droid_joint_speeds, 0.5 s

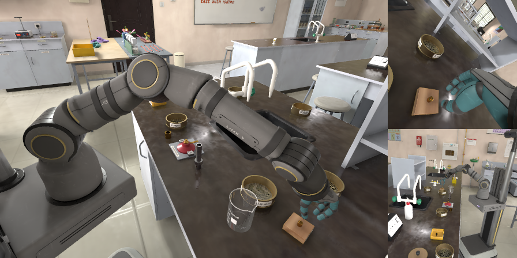R joints 42 55 -38 70 67 40 -58, 361 -524 81, 0 0 -100, 71 -71 0, 21, tips 13 22 104, 20 56 105, 5 56 105. Torso joints 570. Camera -61 -490 503, 68 52 -52, 62 -78 2

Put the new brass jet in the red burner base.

[0.00, 0.03, 0.14, 0.14, 0.12, -0.19, -0.18, 0.74, 0.000, 0.000, 0.000, 0.000, 0.000, 0.000, 0.000, 0.000, 0.000, 0.000]
